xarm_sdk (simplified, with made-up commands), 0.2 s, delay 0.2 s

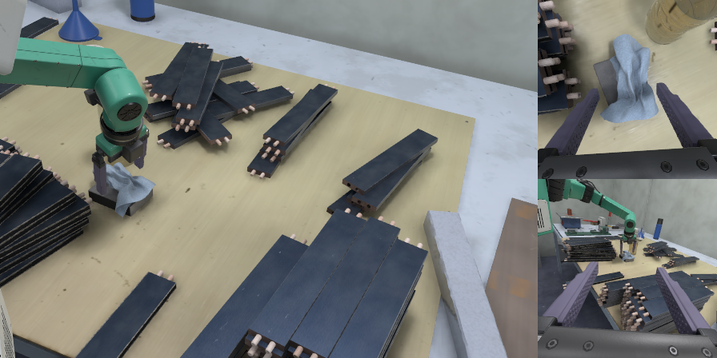R 411 -102 292, -16 98 -7, 99 17 4, 80. L 322 581 65, -1 35 -94, 89 44 15, 80. Camera 183 -310 755, 36 70 -61, 91 -40 8
right.set_servo_cartesian([410.8, -101.9, 292.1, 148.2, -85.3, 131.3])
right.set_gripper_position(850)
left.set_servo_cartesian([322.1, 581.1, 64.7, 170.7, -18.3, 119.2])
left.set_gripper_position(850)

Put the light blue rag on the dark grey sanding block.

right.set_servo_cartesian([410.6, -102.3, 292.1, 147.2, -85.2, 132.2])
left.set_servo_cartesian([323.8, 554.4, 134.1, 171.0, -18.4, 119.1])
